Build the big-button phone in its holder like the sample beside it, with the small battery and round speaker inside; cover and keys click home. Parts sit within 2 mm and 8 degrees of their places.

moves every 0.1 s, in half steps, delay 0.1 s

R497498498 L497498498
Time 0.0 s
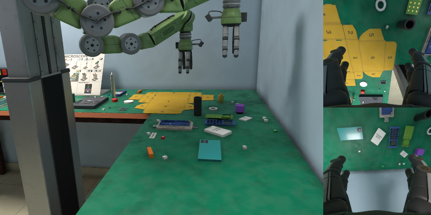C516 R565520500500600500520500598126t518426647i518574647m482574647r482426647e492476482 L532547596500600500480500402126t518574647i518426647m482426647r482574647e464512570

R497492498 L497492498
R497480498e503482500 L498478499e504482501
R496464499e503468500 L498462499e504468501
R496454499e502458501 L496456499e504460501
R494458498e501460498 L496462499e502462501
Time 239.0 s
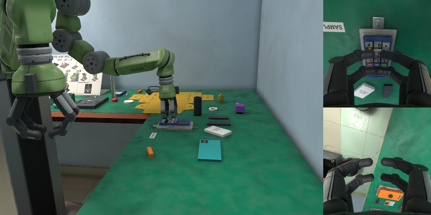C516 R446550377500600500599500512014t518485630i518515630m482514630r482486630e401515434 L510590525509600499516500599009t518513631i518488631m482494630r482506630e431531549

L499498503t500496499i500508495
L499498504
hold
hold
Li500505497
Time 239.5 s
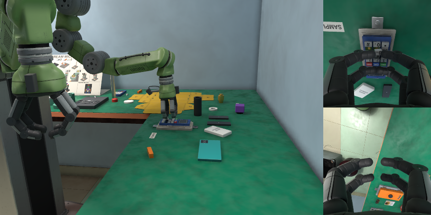C516 R446550378500600500599500512014t518485630i518515630m482514630r482486630e401515434 L511590525509600499516500599008t518514633i518490629m482494630r482506630e431531549

hold
L499500498508498499500
L498506494523498498500
L498508494527498499500t500494496i500504499
L499508496
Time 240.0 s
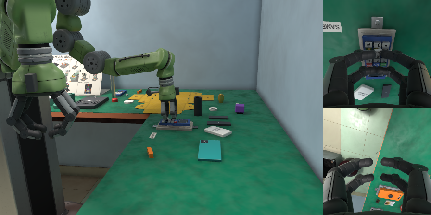C516 R446550378500600500599500512014t518485630i518515630m482514630r482486630e401515434 L510591525509599509515490598008t518514633i518490629m482494630r482506630e432530548

L498508501
L499508503
L499506503
hold
hold
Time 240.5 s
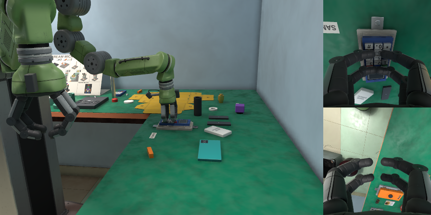C516 R446550378500600500599500512014t518485630i518515630m482514630r482486630e401515434 L511592525509599513515486598008t518513632i518489631m482494630r482506630e433530546

hold
hold
Lt500497498i500503498m500502499r500498499
Lt500499500i500501500m500501500r500499500
Lt500501500i500499500m500499500r500501500
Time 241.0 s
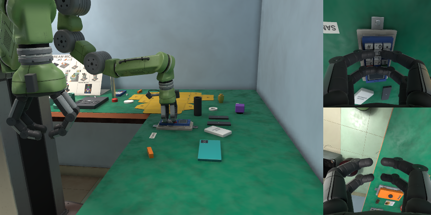C516 R446550377500600500599500512014t518485630i518515630m482514630r482486630e401515434 L511593525509599513515486598009t518513632i518488631m482494630r482506630e433531546

Lt500502500i500498500m500498500r500502500
Lt500503500i500497500r500502500
Lt500504500i500496500m500494500r500506500
Li500498500
hold
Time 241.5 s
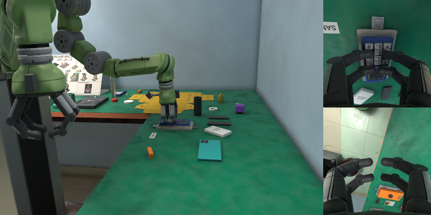C516 R446550377500600500599500512014t518485630i518515630m482514630r482486630e401515434 L511593525509599513515486598015t518516632i518485631m482489630r482511630e433531546

Lt500499499r500502500
Lt500498499m500499500r500502500
L498496501m500499500
L498490501
L501480510500496500500
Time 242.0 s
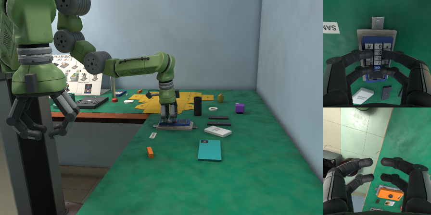C516 R446550377500600500599500512014t518485630i518515630m482514630r482486630e401515434 L510592525509599513515486598015t518516631i518485631m482486630r482514630e433531546

L511470530500486500500t500499500r500500501
L519466555497474499500
L527466584496462499500
L532468603496454499500
L532470610496448499500
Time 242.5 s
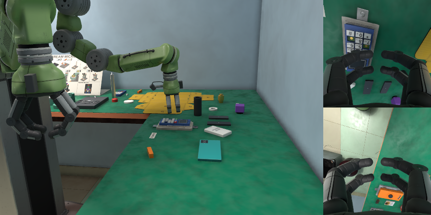C516 R446550377500600500599500512014t518485630i518515630m482514630r482486630e401515434 L515584538507599512493488599014t518515631i518485631m482486630r482515631e435528549

L530472610496448499500
L528476611495448498500
L526478612497448497500
L523480615497448497500
L519480614497448497500
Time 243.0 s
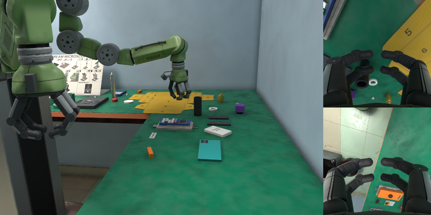C516 R446550378500600500599500512014t518485630i518515630m482514630r482486630e401515433 L523578567503599510448493585014t518515631i518485631m482486630r482515631e443523557

L517484615499446496500
L517486615499446496500
L512488614498448494500
L508490609498450494500e527486548
L506496597501456496500e526490544
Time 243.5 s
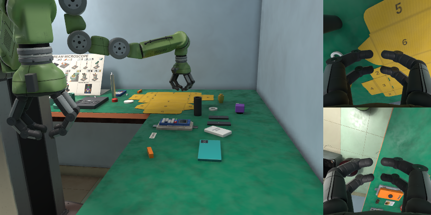C516 R446550378500600500599500512014t518485630i518515630m482514630r482486630e401515434 L527575598501600507414497551014t518515631i518485631m482486630r482515631e452517568

Re502498499 L505500581501464496500e521492537
L501506557501474496500
L497510535501484497500
L499506515
hold
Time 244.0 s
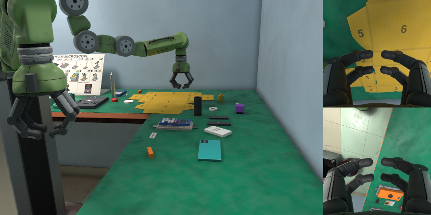C516 R446550378500600500599500512014t518485630i518515630m482514630r482486630e401515434 L528576614502600507404500527014t518515631i518485631m482486630r482515631e457515577

hold
L497500499
B501500500
B507502500
B515504500
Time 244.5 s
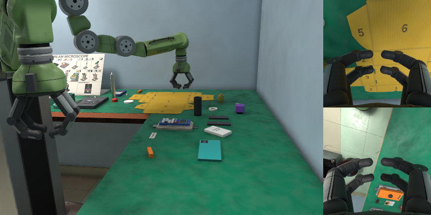C516 R446550378500600500599500512014t518485630i518515630m482514630r482486630e401515434 L529576614502600508404500528014t518515631i518485631m482486630r482515631e457515577

B525507499
B533509499
B541511499
B547512500
B551513499
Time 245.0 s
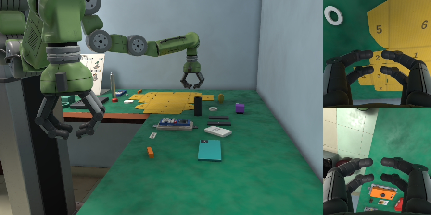C516 R462550376500600500599500512014t518485630i518515630m482514630r482486630e415515432 L545576613502600508404500528014t518515631i518485631m482486630r482515631e471515576

B554514499
B556515499
B556515500
B554515499
B551514499
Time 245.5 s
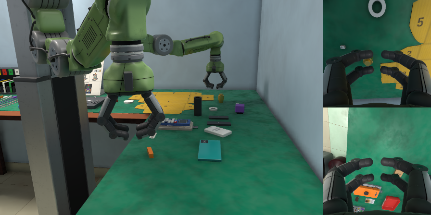C516 R492550374500600500599500512014t518485630i518515630m482514630r482486630e444515430 L576577610502600508404500528014t518515631i518485631m482486630r482515631e501515574

B547512499
B541510500
B534509500
B526507499
B517505499
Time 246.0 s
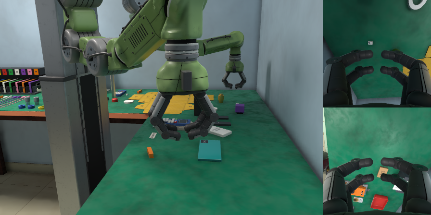C516 R515550372500600500599500511014t518485630i518515630m482514630r482486630e468515428 L599577608502600508404500528014t518515631i518485631m482486630r482515631e525515571

B508502500
hold
hold
hold
hold
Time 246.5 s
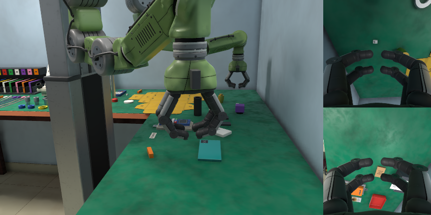C516 R517550372500600500599500511014t518485630i518515630m482514630r482486630e473515428 L601576607502600508404500528014t518515631i518485631m482486630r482515631e530515571

hold
hold
hold
hold
hold
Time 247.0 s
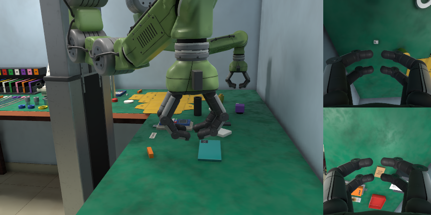C516 R518550371500600500599500511014t518485630i518515630m482514630r482486630e473515428 L602577607502600508404500528014t518515631i518485631m482486630r482515631e530515571

hold
L501526502t500501500i500499500m500498501r500501500
L504556505
L505574507
L505572509m500499500
